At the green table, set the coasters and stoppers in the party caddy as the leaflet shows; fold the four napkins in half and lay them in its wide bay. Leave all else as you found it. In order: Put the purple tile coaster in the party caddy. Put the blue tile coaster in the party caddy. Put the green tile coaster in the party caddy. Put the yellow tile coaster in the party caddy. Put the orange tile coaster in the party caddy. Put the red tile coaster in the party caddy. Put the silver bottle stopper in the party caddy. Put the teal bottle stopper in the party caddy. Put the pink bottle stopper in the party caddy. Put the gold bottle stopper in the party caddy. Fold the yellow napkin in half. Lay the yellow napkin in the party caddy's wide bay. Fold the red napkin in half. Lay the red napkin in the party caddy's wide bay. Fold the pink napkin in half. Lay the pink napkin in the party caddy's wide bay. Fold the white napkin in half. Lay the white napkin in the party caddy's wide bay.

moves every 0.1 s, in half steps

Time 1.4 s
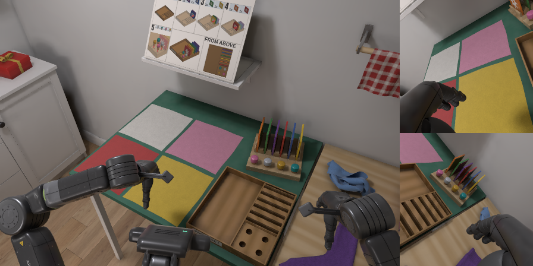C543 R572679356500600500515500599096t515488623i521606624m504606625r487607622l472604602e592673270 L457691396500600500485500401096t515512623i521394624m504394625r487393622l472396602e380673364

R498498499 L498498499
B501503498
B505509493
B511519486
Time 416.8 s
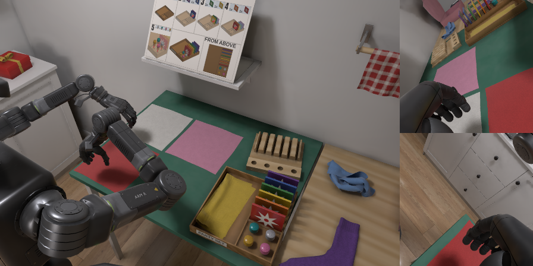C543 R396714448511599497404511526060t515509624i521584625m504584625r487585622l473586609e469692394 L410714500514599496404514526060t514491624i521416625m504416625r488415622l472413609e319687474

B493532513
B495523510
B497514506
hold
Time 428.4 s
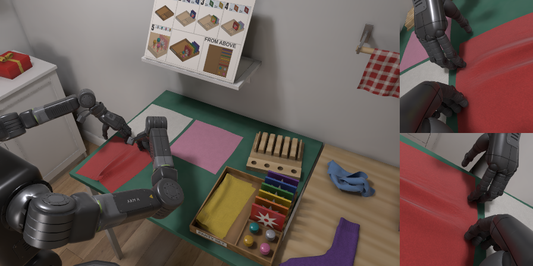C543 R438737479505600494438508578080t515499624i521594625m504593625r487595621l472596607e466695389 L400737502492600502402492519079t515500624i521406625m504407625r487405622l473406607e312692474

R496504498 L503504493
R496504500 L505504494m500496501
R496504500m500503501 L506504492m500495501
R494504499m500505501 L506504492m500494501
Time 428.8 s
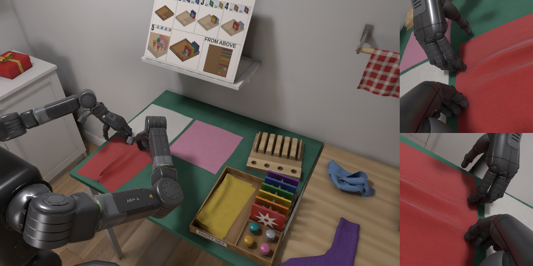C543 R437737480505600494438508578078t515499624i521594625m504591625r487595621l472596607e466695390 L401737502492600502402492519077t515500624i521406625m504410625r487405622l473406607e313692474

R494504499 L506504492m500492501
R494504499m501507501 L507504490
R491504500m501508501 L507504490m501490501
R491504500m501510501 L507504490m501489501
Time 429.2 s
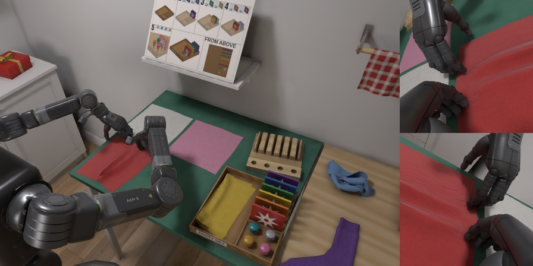C543 R437737480505600494438508578078t515499624i521594625m504590625r487595621l472596607e465695390 L402737501492600502402492519077t515500624i521406625m504409625r487405622l473406607e314692474

R491504500 L509504491m501489500
R491504500m501511500 L509504491m501488500
Rm501512500 L506504492
R493504501m501512500 L506504492m501489500
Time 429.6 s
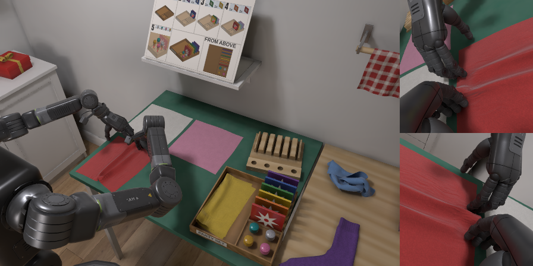C543 R436737481505600494438508578079t515499624i521594625m504592625r487595621l472596607e465695391 L404737500492600502402492519079t515500624i521406625m504406625r487405622l473406607e315692474

R493504501m501512500 L506504492
R491504500 L506504492
R491504500m501511500 L506504492m500491500
L506504492
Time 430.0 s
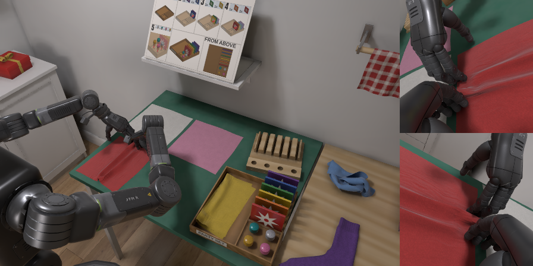C543 R435737481505600494438508578080t515499624i521594625m504595625r487595621l472596607e464695392 L405737500492600502402492519080t515500624i521406625m504405625r487405622l473406607e315693474

R493504501 L506506492m500492500
R493504501 L506506492
R491504500 L509504491
R491504500 L509504491
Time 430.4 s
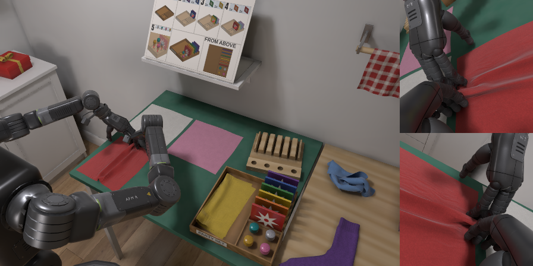C543 R434737482505600494438508578081t515499624i521594625m504596625r487595621l472596607e464695392 L406737499492600502402492519080t515500624i521406625m504405625r487405622l473406607e316693474

R491504500
R491504500m501508500 L506504492m500493500
R491504500 L507506490
R491504500
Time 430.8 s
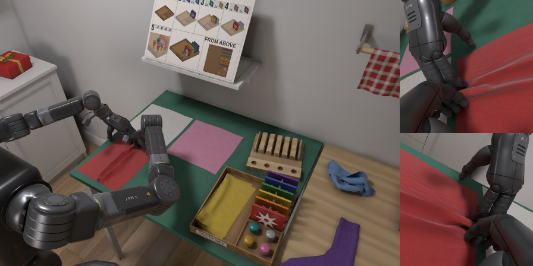C543 R433737482505600494439508579080t515499624i521594625m504595626r487595621l472596607e463695393 L406737499493600502402492519079t515500624i521406625m503406626r487405622l473406607e317693474

L506506492
R491504500
L506504492
Lm501491499
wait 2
Lm502490499
R491500500 L506500492
R491498500m501510499 L506496492
R494494499 L504492491
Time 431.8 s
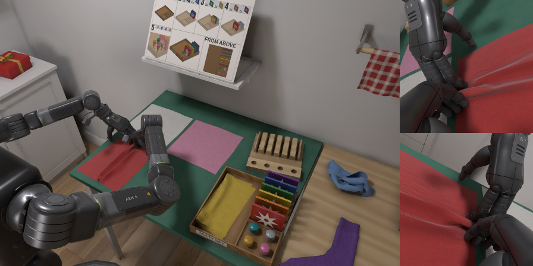C543 R433737482505600494439507579080t515499624i521594625m504594626r487595621l472596607e463695393 L406737499493600502402492518079t515500624i521406625m504406626r487405622l473406607e317693474

R496488498 L501486494
R500482496 L498482495
R502480492m500504498 L495478497
R505480489t500502500i500498500m500502499r500499500l500499501 L491478500t500498500i500501500m501498499r500501500l499500500
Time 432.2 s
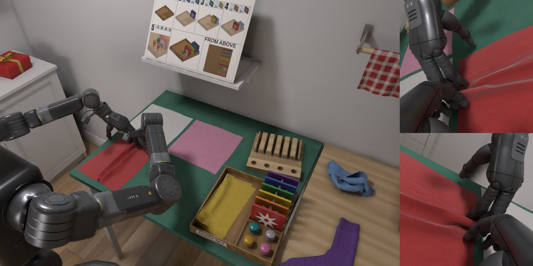C543 R434735482505600494438508578084t515499624i521594625m505602625r487595621l472596607e464694392 L406735499492600502402492519083t515500624i521406625m505398625r487405622l473406607e316692475

R503476484500496500500m499496500 L490476507500506500500m500504500
R499474478502492501500t500504500i500496500m500491501r500496500 L491476509499508497500t500496500i500504500m499509500r500504500l500502501
R486474469503488504500t500502500i500499500m500498500l500498501 L497474507500512496500t500499500i500502500m499501500
R471476462503486504500t500508500i500496500m500499500r500496500l500498501 L500474504500514496500t500494500i500505500m499501500r500504500l500501500
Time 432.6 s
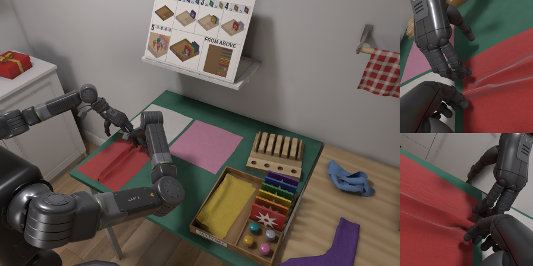C543 R433730478504600495434507575076t515502624i521591625m504596625r487591621l472593608e467694390 L404730501493600502403493524076t515497624i521409625m504404625r487409622l473408608e316690476

R459480456503486504500t500503500m500498500l500498501 L509478500498514495500t500498500i500503500m500503500r500502500l500502501
R451488453503486504500t500504500i500495500m500491500r500496500l500496501 L512488497497512496500t500496500i500505500m500509500r500504500l500503501
R446494450503486504500t500502500i500498500m500499500l500497501 L516494494499512497500i500502500m500501500
R444498449501488503500t500509500i500496500m500499500r500497500l500497500 L519496493499512497500t500492500i500505500m500500501r500504500l500503500
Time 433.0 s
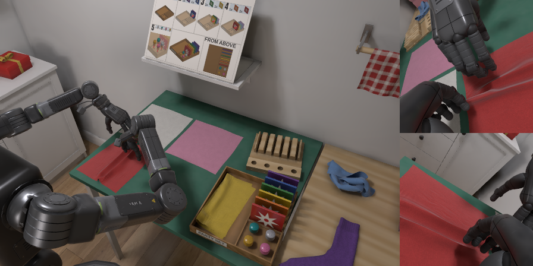C543 R424728469503600498427503568067t515507624i521587625m504592625r487587621l472589609e468697385 L407728501496600501406496533067t515494624i521414625m504408625r487413622l473411609e319689476

R442498450501488503500t500502500m500497500r500497500l500498500e503512484 L519498493499510497500t500499500i500502500m500503500r500502500l500501500
R440500450501488503500t500502500i500496500m500491500r500496500l500496500 L519498493499510497500t500497500i500503500m500509500r500504500l500503500
R440500450503488504500t500501500i500499500m500499500l500498500 L519500491499512497500m500500499
R441500452503488504500t500509500i500496500m500501500l500498500 L522500491499512497500t500492499i500505500m500499500l500503500
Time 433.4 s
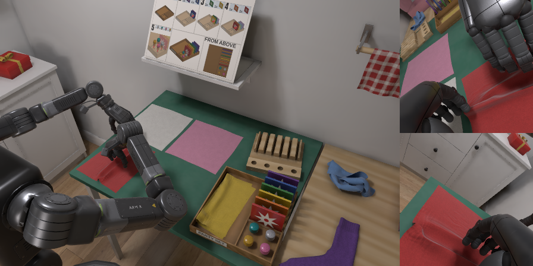C543 R411728459501600500421501562059t515511624i521583625m504587625r487583621l472585609e468700381 L411728500498600500409498541060t515490624i521417625m504412625r487417622l473415610e323689476

R444506458501488503500t500501500i500498500m500496500r500498500l500499500 L525504490499510497500t500498500i500502500m500504500r500502500
R450510470501490503500t500499500i500498500m500495500l500498500 L527506490499508497500t500499500i500502500m500505500r500502500l500502500
R453514478501492503500t500497500m500495500 L528510487499508497500m500505500
R457514484501494503500t500499500i500499500m500495500r500498500 L531510486501508498500t500499500m500505500
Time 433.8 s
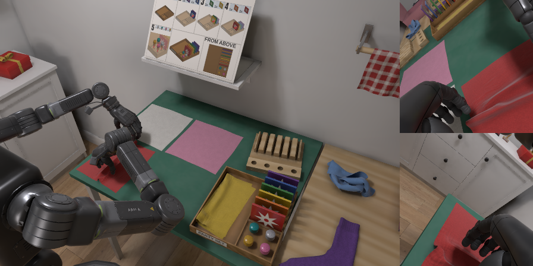C543 R401730452499600501417499556054t515513624i521581625m504585625r487582621l472583609e466703380 L416729498500600499412501547054t515487624i521420625m504415625r487419622l473417609e329689475

R460514486501494503500m500499500l500499500 L529510485501508498500r500501500
R466514488500494500500t500506500i500497500m500499500 L526508488501508498500t500499500m500501500l500501500
R474512490500496500500t500501500i500499500m500498500 L518506491t500494500i500504500m499500500
R484506492t500505500i500497500 L512504493500504500500t500499500i500501500m500502500
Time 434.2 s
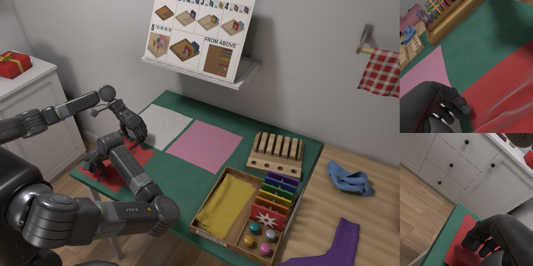C543 R394733450499600501415499552049t515516624i521579625m504582625r487580621l472582609e463706381 L422731495501600500414501552051t515485624i521421625m504418625r488420622l473418609e335689474

R491502496t500498500i500501500m500497500 Lt500496500i500502500m500502500
Ri500501500 Lt500503500i500499500m500502500
hold
hold
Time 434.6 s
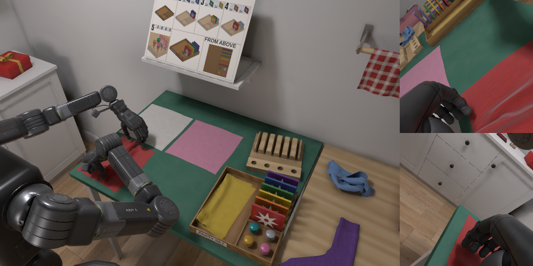C543 R392733450498600501415498552049t515515624i521579625m504579625r487580621l472582609e462706381 L422732495501600500415501552049t515485624i521421625m504420625r488420622l473418609e336689474

L501498498t500501500
hold
Ri500499500l500499500 Lm500501500r500501500
R502500496502498501500 L499502497
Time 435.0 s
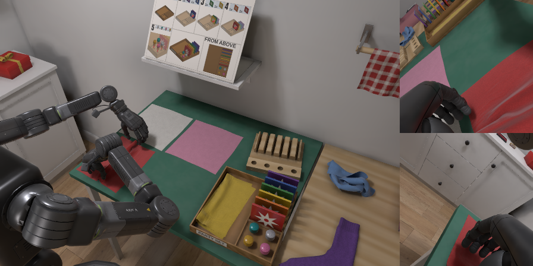C543 R392733450498600501415498552050t515515624i521579625m504579625r487580621l472581609e462706381 L423732495501600500415501552049t515486624i521421625m504421625r488420622l473418609e336689474

R504506495t500502500r500498500l500498500 L499508497499500497500t500498500i500501500r500502500l500502500
R504512495t501509499i500496500m500497500 L497516496t500491499i500504500m500502500r500502500e496504500
R504514495t500501500i500499500m499500500r500497500l500498500 L497520496t500499500i500501500m501500500r500502500l500502500
R504514495t500507500i500496500m500497500 L499518497t500493499i500504500m500503500
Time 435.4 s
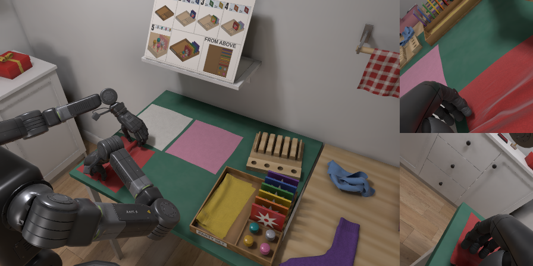C543 R393736449498600501414498552043t515519624i521577625m504578625r487577621l472579609e463707379 L422736495502600499415502552043t515481624i521423625m504422625r488422622l473420609e335690474

R504512495t499497500i500499500m500499500 L500514496t500502500i501500500m500502500r500501500
R502510496501500503500t500498500i501500500 L500508496
R499506497i500501500 L501506498i500499500
R498504499
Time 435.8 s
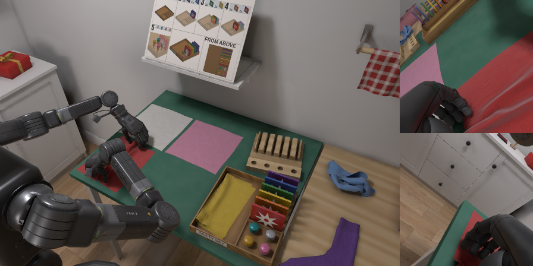C543 R394738449497600502414496552043t515518624i521576625m504577625r487577621l472579609e463708378 L423738494502600499415502552043t515482624i521424625m504424625r488423622l473421609e336691473

hold
L498500499
R501502498
hold
Rt500499501
Lt500501501
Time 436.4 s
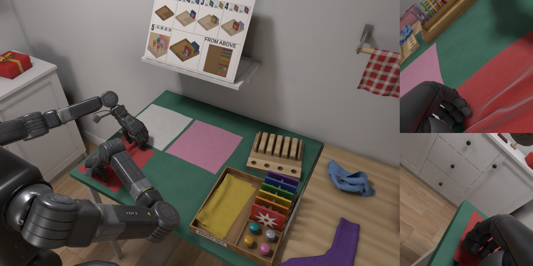C543 R394738449497600502414497552043t515518624i521576625m504577625r487577621l472579609e463708378 L422738494502600499415502552043t515482624i521424625m504424625r488423622l473421609e336691473

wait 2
Rt500501500i500498500m500498500r500498500l500498500 Lt500499500i500502500m500502500r500502500l500502500
Rt500505499m500499500r500494500l500494500 Lt500495499m500501500r500506500l500507500
Rt500502500m500498500r500498500l500498500 Lt500498500m500502500r500502500l500501500
Rt500503500i500499500r500496500l500496500 L501498498498500499500t500497500m500501500r500505500l500504500
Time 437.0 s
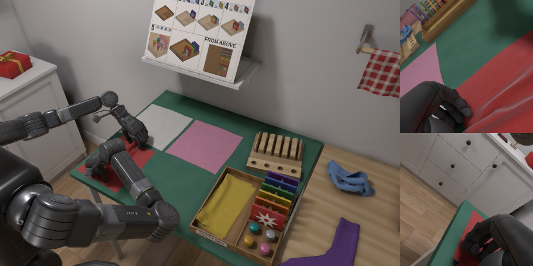C543 R394738449497600502414497552041t515519624i521574625m504575625r487573621l472575609e463708378 L422738495502600499415502552039t515480624i521426625m504425625r488427622l473425609e336691473

Rt500511498i500495499m500497499r500497500l500497500 Lt501491499i500504500m500502500l500503500
Rt501519496i500491498m500495499 Lt500496500m500504500r500504500
Rt501523495i500490498m500494499r500498500l500498500 Lt500496500i500504500m500504500l500503500
R499502497501500503500t501517495i500492498m500494499r500497500l500497500 L498498499501500498500t500498500i500504500m500504500r500503500l500504500
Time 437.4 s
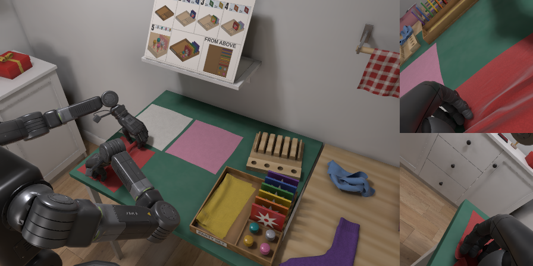C543 R394738449497600501414497552019t516534621i521566624m504571624r487570621l472572609e463708378 L423738494502600498415503552031t515475624i521429625m504429625r488431622l473428610e336691473

Rt501510497i500493499m500494499r500496500l500495500 Li500504500m500504500
R499498497502500501500t501506499i500495500r500495500l500495500 L499498497499500497500t500496499i500502500m500501500r500504500l500504500
R498498499502500501500i500496500m500496500r500496500l500496500 Lt499500500i500501500m500501500r500502500
Rt500503500i500496500m500496500r500496500l501496500 Lt499497500i500504500m500504500r500504500l500503500
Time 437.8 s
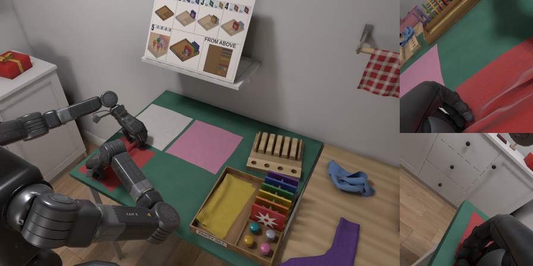C543 R394739449496600502415495552002t517544619i521559623m504565623r487565621l472566609e463708377 L423738494504600498415504552025t515473624i521433625m504432625r488434622l472433610e335692473

R501498498502500501500t500504499i500495499m500496500r500496500l501496500 L498498499
Rt500505499m500496500r500496500l500496500 Lt500497500i500504500m500504500
Ri500495499m500497500r500496500l500497500 L499498497499500497500i500501500m499500500r500504500l500504500
Rt500504499r500497500l500497500 Lt500492498i500504499m500502499r500504500l500505500
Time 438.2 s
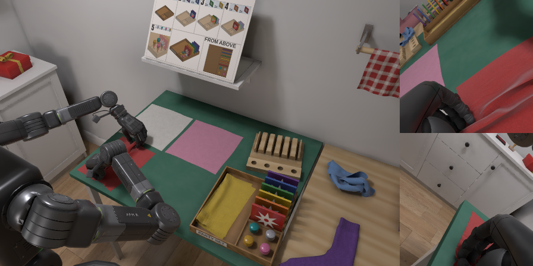C543 R394738449495600503415494552000t517546620i521558624m504560624r487560621l472562609e463708377 L422738494504600498415505552019t515471624i521437625m504436625r488438622l472435610e335692473

Rt499501500i499496499r500497500l500497500 Lt499500500i501500500m500499500r500500499l500501500
Rt499498502i499498500r500497500 L501498498t500494499i500504499m501502500r500502500l500502500
Rt499495502i500499500m500500501l500498500 Lt500502501i500499501m500501501r500497500l500497500
Rt499494502i500500501 Lt501495499i500502500m500501500r500502500l500502500
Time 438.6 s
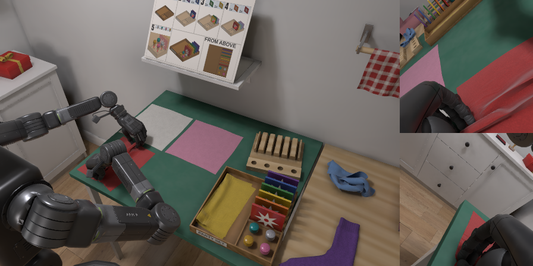C543 R394738449495600503415495552000t516544621i520557624m504559624r487557621l472559609e463708377 L422738494505600497415505552013t515467623i521440625m504437625r488440622l472438610e335692473

Rr500498500l500498500 Lt501487496i500506498m500503499r500503500l500503500
Rt499496502i500501501 Lt500502501i500499500m500501500r500498500l500498500
Lm500500501
Rt500497501 Lt499510503i500495502
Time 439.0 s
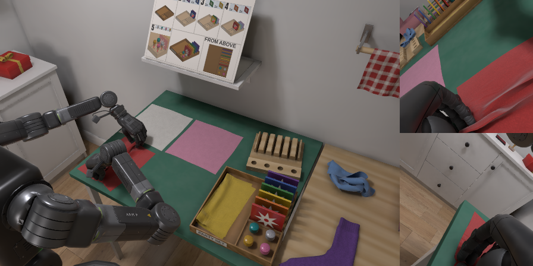C543 R394738449495600503415494552003t516541623i521557625m504559625r487555621l472557609e463708377 L422738494505600497415505552011t515465624i521440625m504438625r488438622l472437610e335692473

Rr500499500l500499500 Lt500504501i500498501m500499500
hold
Rt500497501 Lt500499500i500503499m500502499r500502500l500503500
Rt500496501r500501500l500501500 Lt500495499i500504499r500507500l500507500
Rt499495502i500501501m500500501r500503500l500503500 Lt500499500i500502500m500501500r500502500l500503500
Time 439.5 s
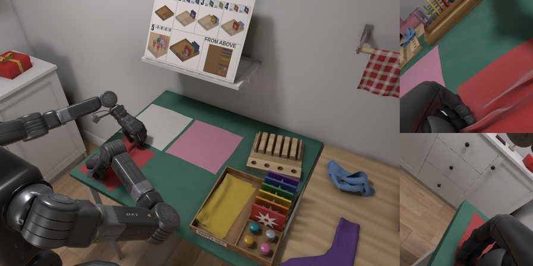C543 R394738449495600503415494552003t516540623i521557625m504559625r487554621l472556609e463708377 L422738494505600497415505552012t515467624i521440625m504439625r488439622l472438610e335692473

Ri500502501r500505500l500505500 Lt500496499i500502500r500504500l501503499
Rt499496502i500500501r500502500l500502500 Lt501490497i500505498m500502499r500503500l501502500
Rt500498501i500499500r500498500l500498500 Lt500498500i500503500m500503500r500502500l500501500
Rt501506498i500494498m500497499r500495500l500495500 Lt500499500i500501500m500501500r500503500l500502500
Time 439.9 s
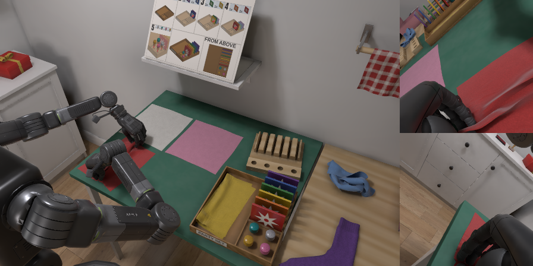C543 R394738449495600503415494552003t515540623i521557626m504559625r487557621l472559609e463708377 L422738494505600497415505552003t516460623i521443624m504441624r488444622l473442609e335692473

Rt501514495i500490496m500494498r500495500l501495500 Lt500493498i499505499m500502500l500502500
Lt502483493i499510496m500504498r500503500l500503500
Rt501509497m500497499 Lt502484493m500505498
Rt501509497r500499500l500499500 Lt502485494i500510497l500502500
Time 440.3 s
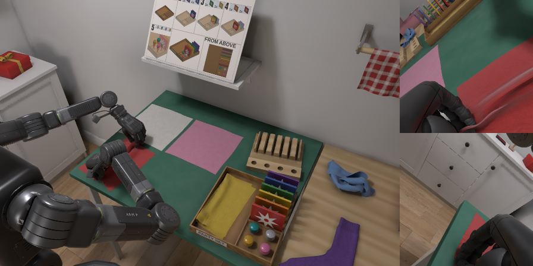C543 R394738449495600503415495552000t516545622i521553624m504557625r487552621l473554609e463708377 L422738494505600497415505552000t515458622i521444625m504444624r488447622l472445609e335692473

Rt501512495i499492497m500495498 Lr500501500
Rt502513494i499491497
Rr500499500l500499500 Lt502485494i499511496m500503499r500502500l500501500
Rt502513494i499490496 Lm500504499
Rm501495498 Ll500501500
Li498512495
Lt502485494l500501500
hold
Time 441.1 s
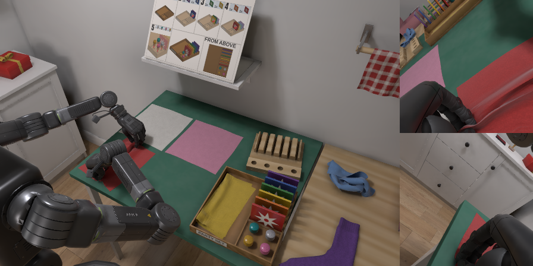C543 R394738449495600503415494552000t516546622i521553625m504557625r487551622l472553609e463708377 L422738494505600497415505552000t514456622i521444626m504444624r488449622l472447609e335692473

R498498499
R498496499 L498494499
R498492499 L498492499
R499490497 L501488498r500501500
R499488497 L501486498
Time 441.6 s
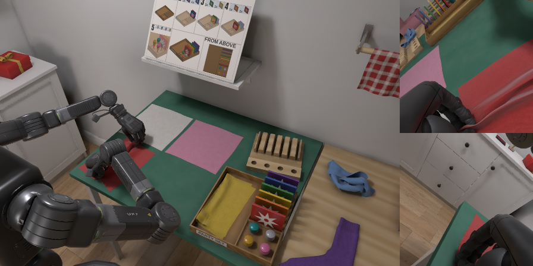C543 R394737449496600503415495552000t515546621i521553625m504557625r487551622l472553609e463708377 L423737494505600497415505552000t514456622i521444626m504444624r488449622l472447609e335691473

R501486498 L499486497
R500484500 L499486497
R498486499 L499486497
R498490499 L498490499
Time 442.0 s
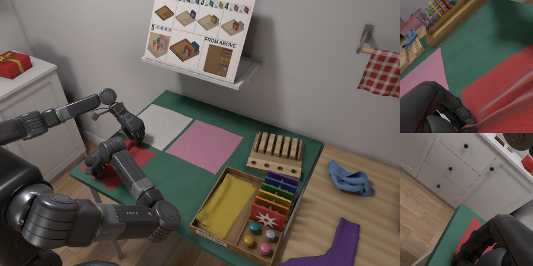C543 R394735449496600503415495552000t515546621i521553625m504556625r487551622l472553609e464707378 L422734494505600497415505552000t514456622i521444626m504444624r488450622l472447609e335691474

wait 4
R499498497
hold
L498498499
hold
hold
hold
R501494498
R501490498
